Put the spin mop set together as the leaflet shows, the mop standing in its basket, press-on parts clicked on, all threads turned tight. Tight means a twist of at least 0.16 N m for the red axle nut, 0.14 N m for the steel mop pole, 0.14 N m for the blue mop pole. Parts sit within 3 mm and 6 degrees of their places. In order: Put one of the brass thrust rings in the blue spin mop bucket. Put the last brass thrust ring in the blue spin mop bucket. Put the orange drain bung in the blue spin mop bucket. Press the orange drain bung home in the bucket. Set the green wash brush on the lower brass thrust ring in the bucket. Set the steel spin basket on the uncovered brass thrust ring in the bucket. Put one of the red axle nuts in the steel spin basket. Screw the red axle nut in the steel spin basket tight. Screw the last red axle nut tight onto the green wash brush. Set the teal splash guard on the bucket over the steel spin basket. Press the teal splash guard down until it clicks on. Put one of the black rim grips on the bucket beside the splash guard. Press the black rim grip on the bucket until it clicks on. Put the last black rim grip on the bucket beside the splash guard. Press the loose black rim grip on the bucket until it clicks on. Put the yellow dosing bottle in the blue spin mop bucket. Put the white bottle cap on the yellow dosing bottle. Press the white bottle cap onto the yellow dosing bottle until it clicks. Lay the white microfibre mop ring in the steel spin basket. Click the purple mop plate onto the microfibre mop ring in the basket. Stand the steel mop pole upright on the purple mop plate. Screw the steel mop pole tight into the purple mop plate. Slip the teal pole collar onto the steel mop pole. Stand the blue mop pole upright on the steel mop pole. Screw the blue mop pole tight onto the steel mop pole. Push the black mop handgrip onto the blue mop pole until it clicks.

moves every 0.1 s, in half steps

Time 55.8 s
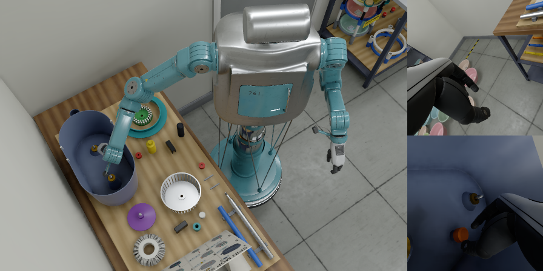C563 R387929446519597516423505563015t515525624i515568625m506544574e428847480 L623899419500600500483500599022t515479624i515428625m506457574e629875510

Rt500503500i500495500
Ri500495500
Rt500503500i500495500
Rt500503500i500495500
Rt500503500i501495500
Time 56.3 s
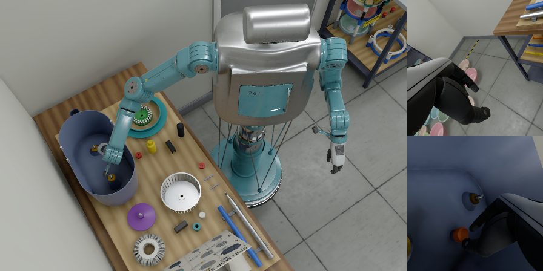C563 R387929446519597516423505563008t515529624i515561626m506544574e428847480 L623899419500600500483500599022t515479624i515428625m506457574e629875510

Rt500503500i501494500
Rt500503500i501494500
Rt500504500i501494500
Ri501494500
Rt499504500
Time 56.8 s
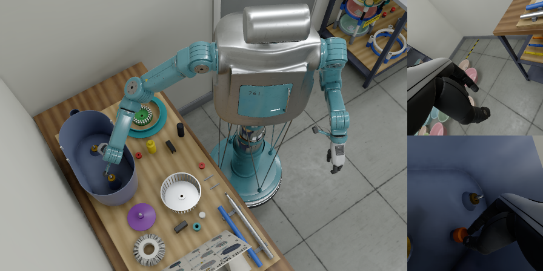C563 R387929446519597516423505563000t515534624i517553626m506544574e428847480 L623899419500600500483500599022t515479624i515428625m506457574e629875510

Rt500504500i500497499
Rt500504500
R500502500t500504500
R500508500t500504500
R500516500t500504500
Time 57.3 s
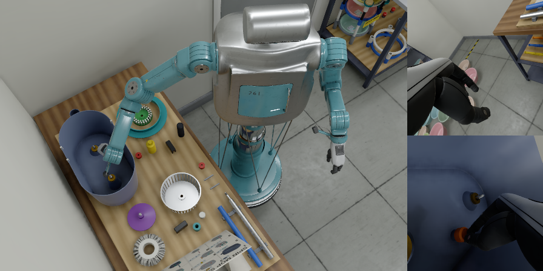C563 R387930446519597516423505563000t515538624i517551625m506544574e428847479 L623899419500600500483500599022t515479624i515428625m506457574e629875510

R500518500t500505500
R502522501t500502499i500499500
R503528499t500505498i500497499m500500498
R504532498t501508497i501495498m500500497
R504534498m500500497
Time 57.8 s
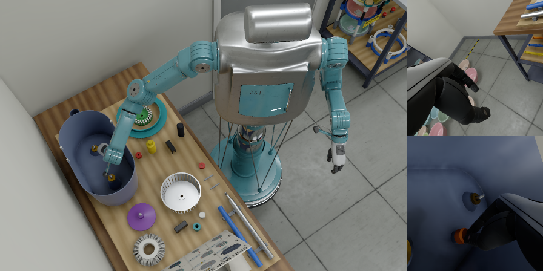C563 R386931447518597517423503564000t515537625i517549624m506544572e430848477 L624899420500600500483500599022t515479624i515428625m506457574e629875511

Rm500500497
hold
Rm500500498
R505530496
R505520496
R504508498
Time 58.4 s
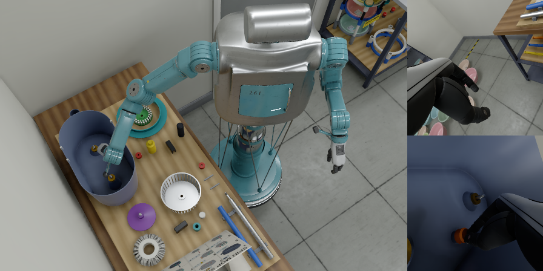C563 R386931446518597517423504563000t515538625i517550625m506544569e429848478 L623899420500600500483500599022t515479624i515428625m506457574e629875511

R504500498t501505498i500499500m500500501
R504496498t500499500i499506501m500499503
R503488499t501494500i499510501m500500505
R500484500t500494500i499509500m500500504
hold
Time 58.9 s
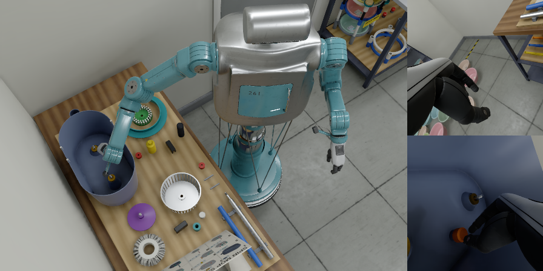C563 R387928446519597516423505563002t515535624i516559625m506544574e428847480 L623899419500600500483500599022t515479624i515428625m506457574e629875510

R500496500
hold
hold
Ri500501500
Rt500491502i499512501m500501505
Rt499469502i499535499m499510521
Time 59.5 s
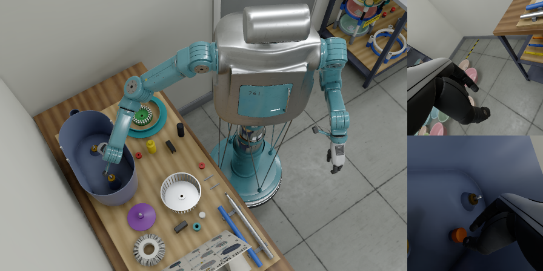C563 R387928446519597516423505563011t515529625i515566626m506544577e428846480 L623899419500600500483500599022t515479624i515428625m506457574e629875510

Rt499449495i502553491m498544540
Rt501443484i502554483m498577531
Rt500457481i504535485m499577511
Ri504520488m500550494
Rt500491491
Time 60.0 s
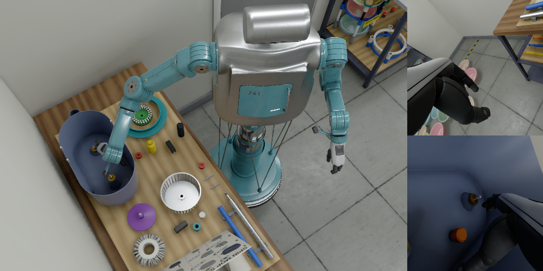C563 R387928446519597516423505563096t514466609i520627609m504628610e428846480 L623899419500600500483500599022t515479624i515428625m506457574e629875510

hold
R499496502t501503502i501497503m500497503
R498472506499500502500t500509508i501490508m500491507e482474517
R497442512t500511509i500487510m500488510
R496414517498500503500t500510507i500487509m500488509
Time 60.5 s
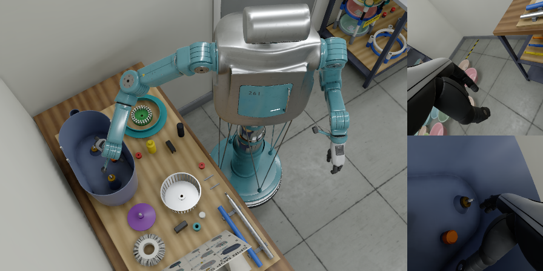C563 R386920448518597515423504563096t515473614i521619616m504621617e424841484 L623899419500600500483500599022t515479624i515428625m506457574e629875510

R497398519498500503500t500508505i500495504m500495504
R500392519498500503500i500495503m500494503
R501394517496500502500t500504502m500497502
R505398529496502502500t500499501i500498501m500499501
R507402552497506505500t500498498i500495502m500496501
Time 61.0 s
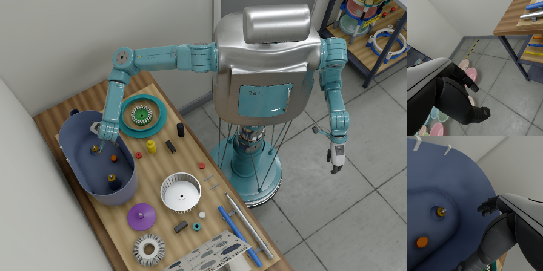C563 R387892454514598511423504563096t515479619i521613620m504614621e418825498 L623899419500600500483500599022t515479624i515428625m506457574e629875511

R513432580496512507500t500497498i500500501m500499500
R523478602496518507500t500502500i500499500
R530522609496522507500t500507503i500497501m500499501
R534550607498522506500t500503502i500500499m500501500
R538566597498524506500t500502501i500498501m500499500e554522572
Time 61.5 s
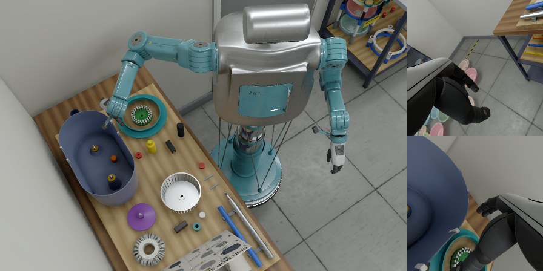C563 R394893480509599506434502575096t515482620i521610621m504613622e430832523 L623899419500600500483500599022t515479624i515428625m506457574e629875511

R543574589498528506500t500497499i500503499m500501500e552522559
R548580580497534508500t500499499e555532547
R552586571497538508500e558542535
R554588560497540508500e556546524
R556586550498540506500e554548513
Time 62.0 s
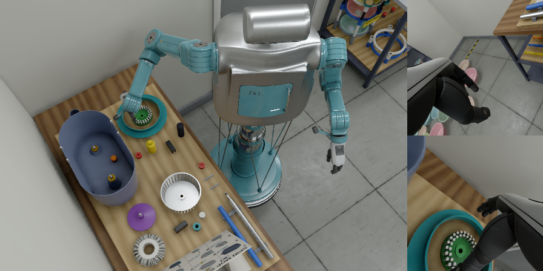C563 R407915499503600501463500593096t515481619i521612620m504613622e445841535 L623899419500600500483500599022t515479624i515428625m506457574e629875510

R550574541498536506500e548542507
R540558530498530506500e538534503
R524536518498520503500
R510516506
hold
